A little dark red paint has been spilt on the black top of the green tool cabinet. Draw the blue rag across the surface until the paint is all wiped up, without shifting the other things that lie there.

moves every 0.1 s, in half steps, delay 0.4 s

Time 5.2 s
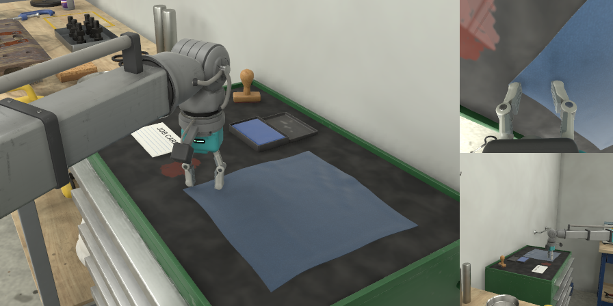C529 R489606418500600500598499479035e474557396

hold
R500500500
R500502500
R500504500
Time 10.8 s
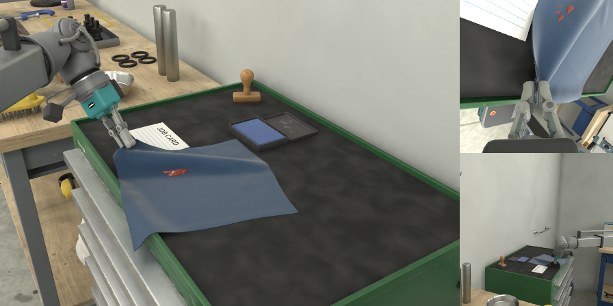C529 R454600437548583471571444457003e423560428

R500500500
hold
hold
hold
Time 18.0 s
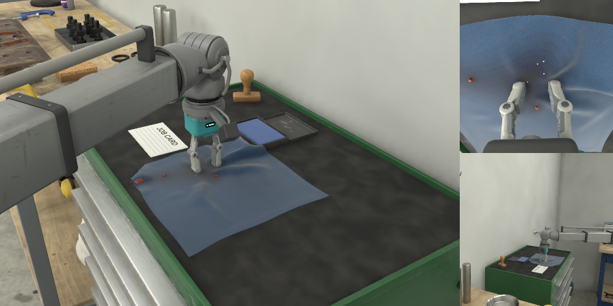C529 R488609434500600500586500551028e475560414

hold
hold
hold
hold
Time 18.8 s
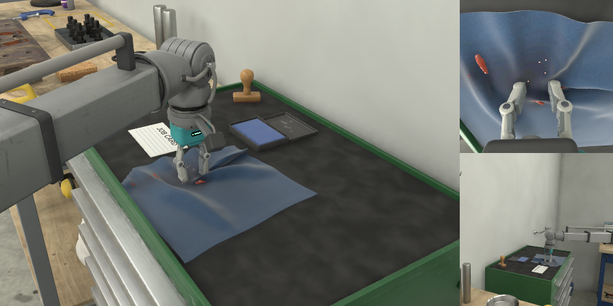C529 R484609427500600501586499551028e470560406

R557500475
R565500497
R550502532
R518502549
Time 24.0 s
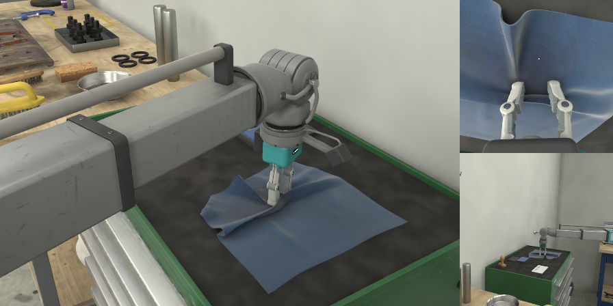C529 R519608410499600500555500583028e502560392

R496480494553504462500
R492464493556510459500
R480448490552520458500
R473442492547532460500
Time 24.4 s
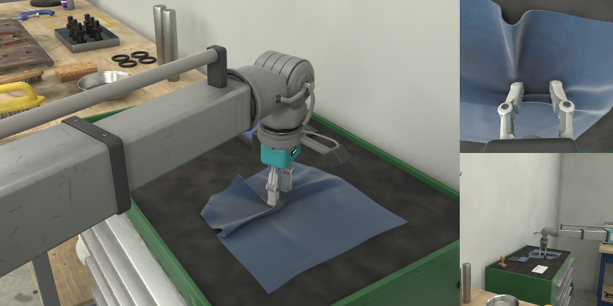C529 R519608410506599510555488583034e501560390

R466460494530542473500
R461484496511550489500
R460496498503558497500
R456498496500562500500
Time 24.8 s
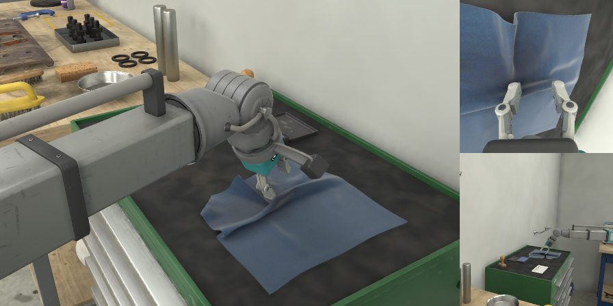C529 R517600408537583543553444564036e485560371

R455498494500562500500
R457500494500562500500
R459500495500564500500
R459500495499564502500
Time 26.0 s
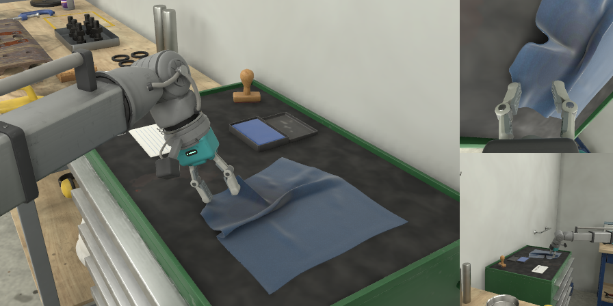C529 R496605405536593491590463478036e461560389

R502500501501500503500
hold
hold
hold
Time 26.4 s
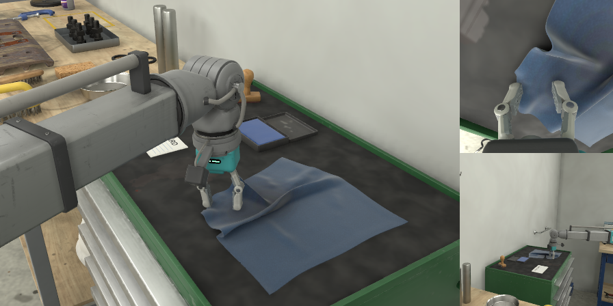C529 R496609405504600499597496477036e478560387

hold
hold
R500500500500500500463
hold
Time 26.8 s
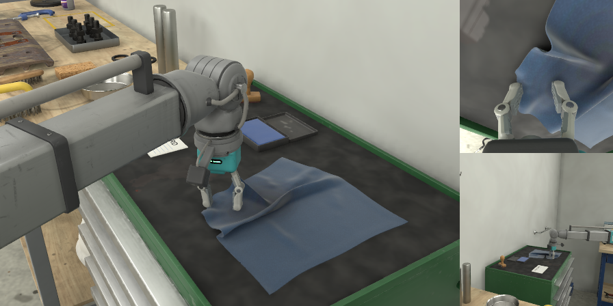C529 R496609405503600499597497477036e479560386

R500500500
R500500500498500493500
R500500500497500486500
R499498502495500479500
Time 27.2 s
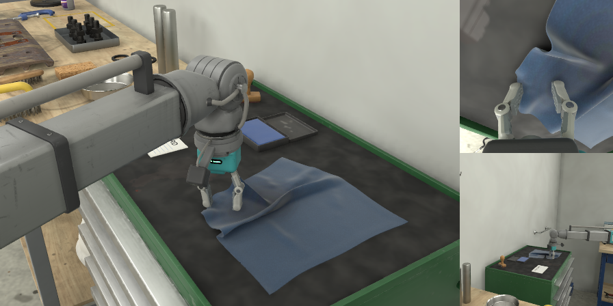C529 R496609405502600499597497477035e479560386

R497492501491500467500
R495482502490500453500
R492470505487500444500
R487458506486500441500
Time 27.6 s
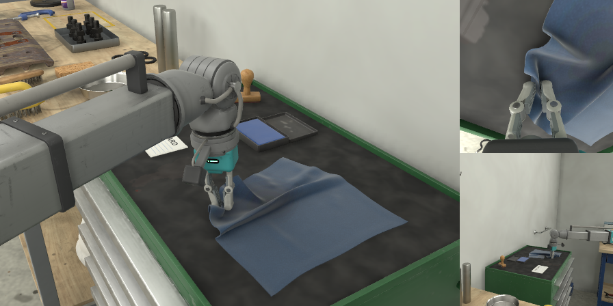C529 R496608405509600498597491476006e477560387

R482448508485502443500
R477442510486504446500
R468438518488506448500
R457440522487508455500
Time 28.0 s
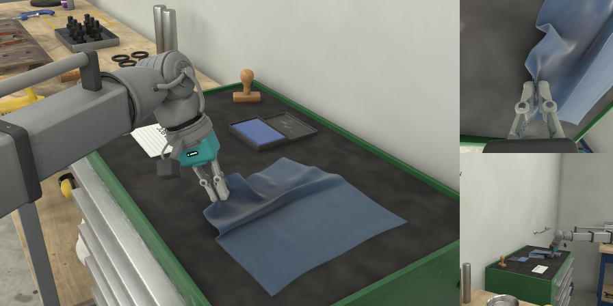C529 R495604406542590489587456478002e463560390

R446450529488510463500
R438464534492514476500
R431482540496516488500
R427494541498516495500
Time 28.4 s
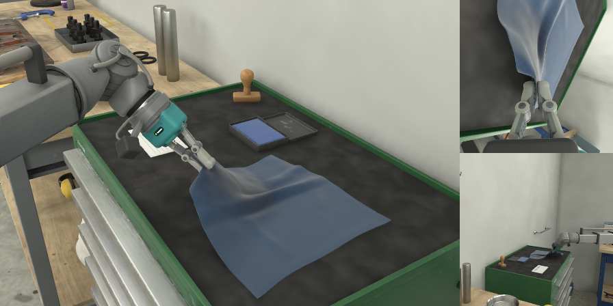C529 R489592409573566479563425482002e444560395

R425498540498516499500
R427500541500516500500
R431500540500516500500
R437500536499514502500
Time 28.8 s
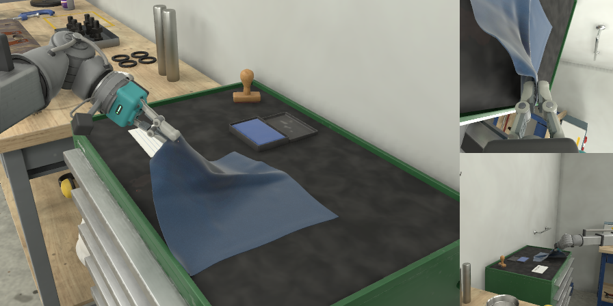C529 R475585417579553468549415480002e429560407

R451500526499512502500
R468500518502508501500
R484500509502504501500
hold
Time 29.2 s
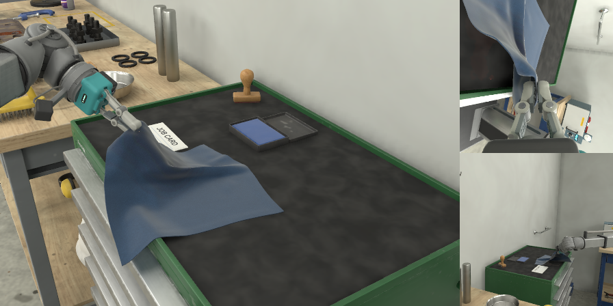C529 R459585425575552459545414475002e417560419

hold
hold
R500498500
hold
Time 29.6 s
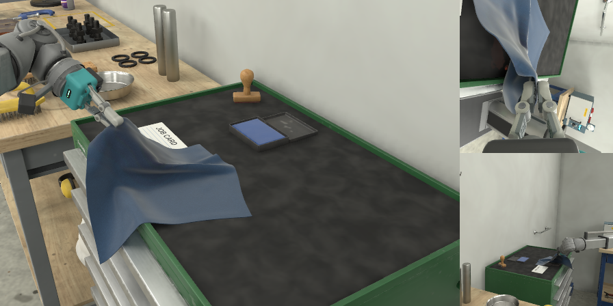C529 R453586429573552456544415473002e411560426

hold
hold
hold
R493512506505500508500
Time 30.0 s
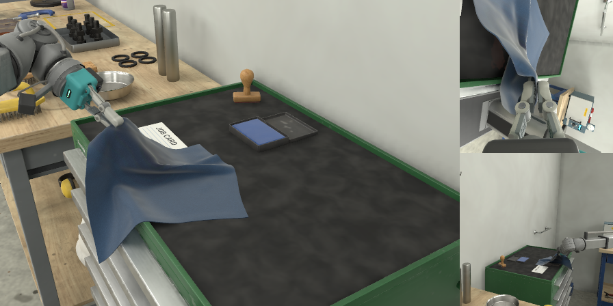C529 R453586429573552456545415473002e411560426

R487526512511500517500
R484536515515500523500
R481540516515500527500
R481540516516500530500
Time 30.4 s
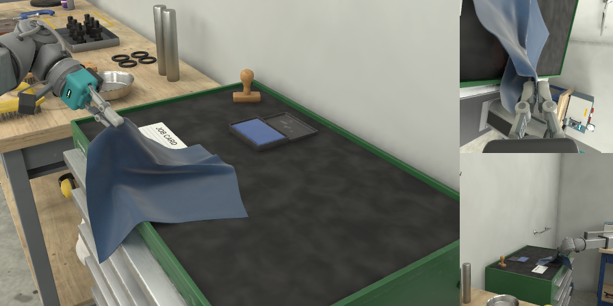C529 R453586429572553456545415472002e411560426

R483538517519500529500
R486532514516500525500
R490524509512500519500
R494514504506500511500
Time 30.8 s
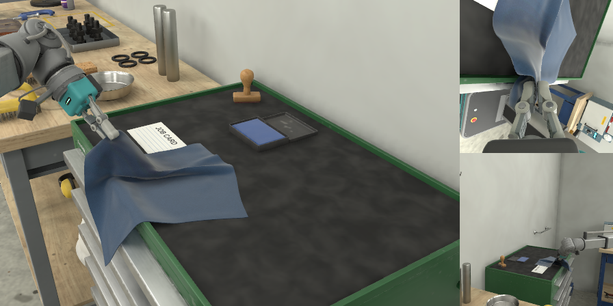C529 R449594432562569462559428464002e412560426

hold
hold
hold
hold
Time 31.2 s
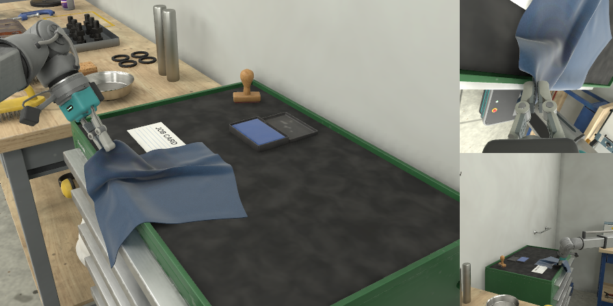C529 R446600435549582470570443457002e415560425

hold
hold
hold
hold
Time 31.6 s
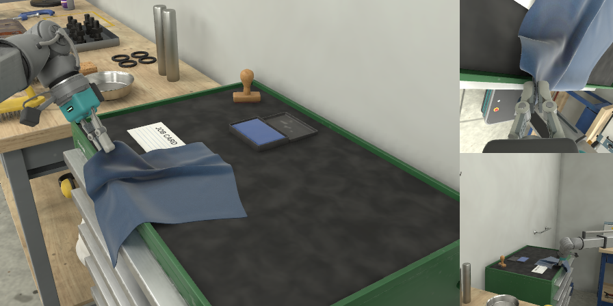C529 R446600435548582470570443457002e416560425

hold
hold
hold
R500502500500500500526
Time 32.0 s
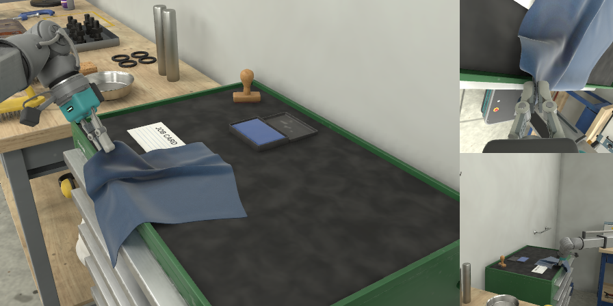C529 R446600435548582470570443457002e416560425

hold
R500500500
hold
hold
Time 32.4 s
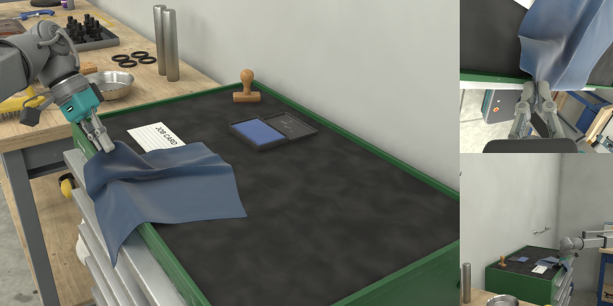C529 R446600435548582470570443457002e416560425

hold
hold
hold
hold
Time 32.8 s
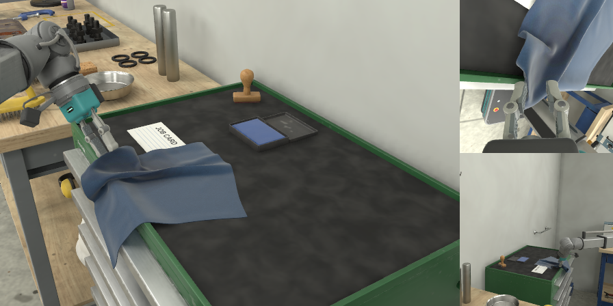C529 R446600435548582470570443457027e416560425

R503494499496496499500
R508490495488488498500
R526486482474470501500
R544488470460452508500
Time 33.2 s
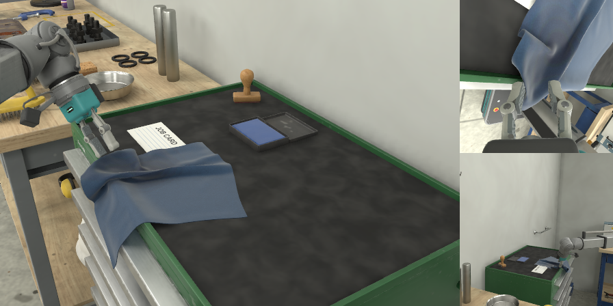C529 R446600435548582470570443457028e416560425

R555500461461442524500
R558516460469438537500
R553530462481438549500
R541538471495440558500
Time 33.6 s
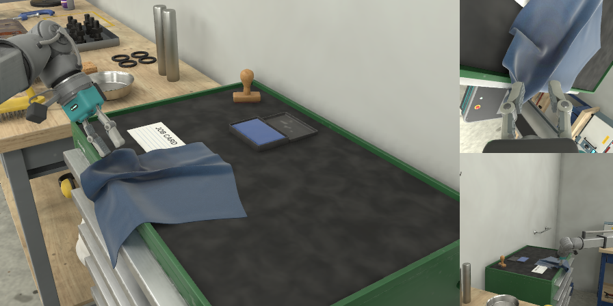C529 R450598432553578467576439477028e417560424

R529538481508448559500
R519530488517458556500
R511520494521472546500
R507512492520484538500
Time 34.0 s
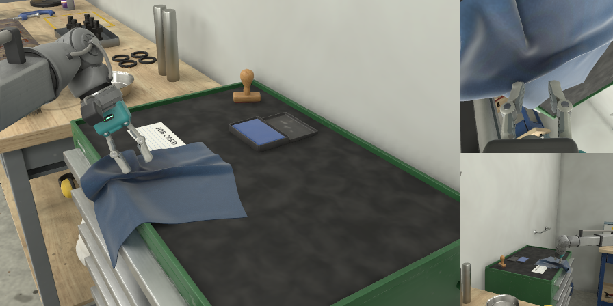C529 R462603424542587475590465527028e430560415

R517506479514492525500
R529502468508498514500
R528502477502500505497
R519502496500502500496
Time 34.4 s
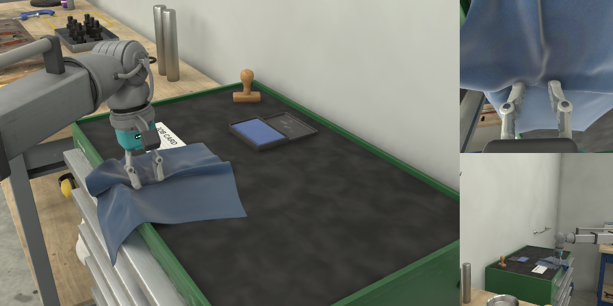C529 R465608421510599494587495549028e447560403

R500502523498502499509
R486502542
R477502543
R474502529
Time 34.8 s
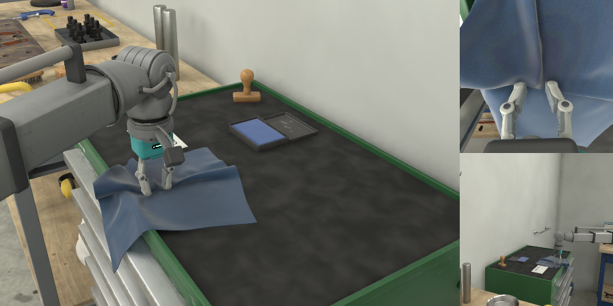C529 R470608417500600501586500551026e457560395

R483502504
R496502481
R512502464
R524502460
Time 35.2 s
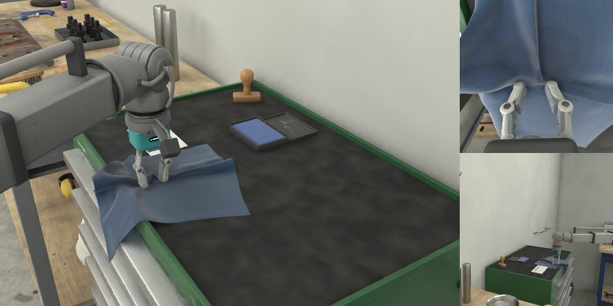C529 R467608423500600500586500551027e455560401

R524502475
R518502498
R502500524
R489500541
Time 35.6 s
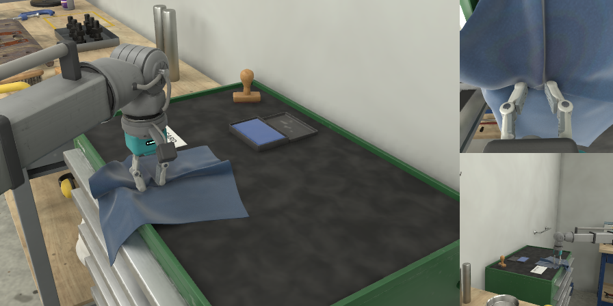C529 R467608419500600501586500551027e454560398

R475502542
R474502529
R483502504
R496502481
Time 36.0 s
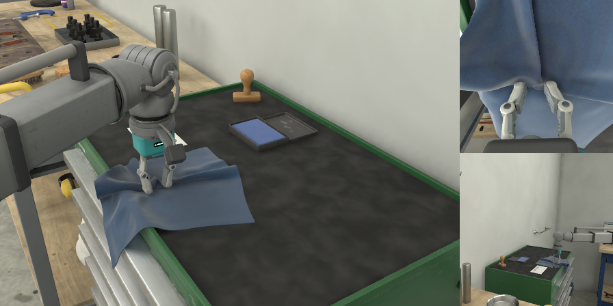C529 R469608420499600500586501551027e457560397

R512500464
R525500458
R524500475
R518502498
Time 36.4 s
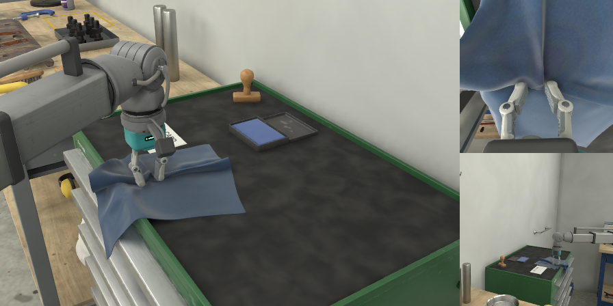C529 R466609423500600500586500551027e454560402

R502502524
R486502542
R475502544
R473502531
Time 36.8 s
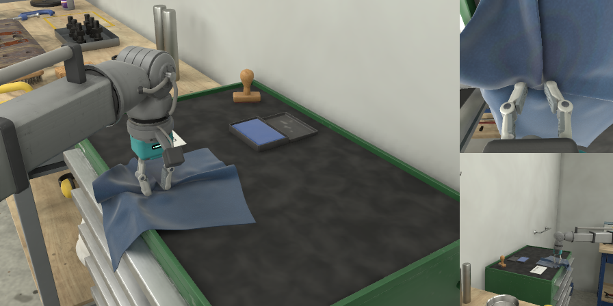C529 R470608417500600501586500551027e457560395

R483500504
R495500485
R500500483
hold
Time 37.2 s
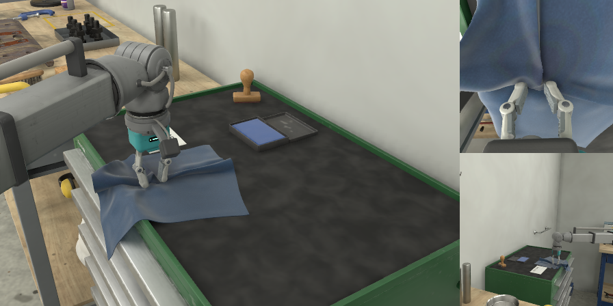C529 R467609423500600500586500551027e455560401

hold
hold
hold
hold
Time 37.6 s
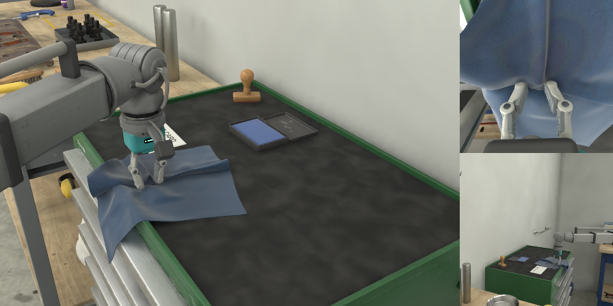C529 R466608421500600500586500551027e454560400

hold
hold
hold
R522502470
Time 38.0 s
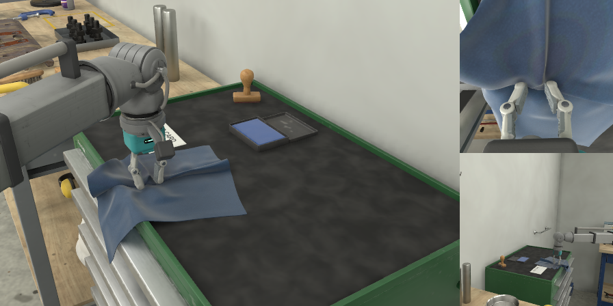C529 R466608421500600500586500551027e454560400

R548502441
R571500426
R584500431
R601500442
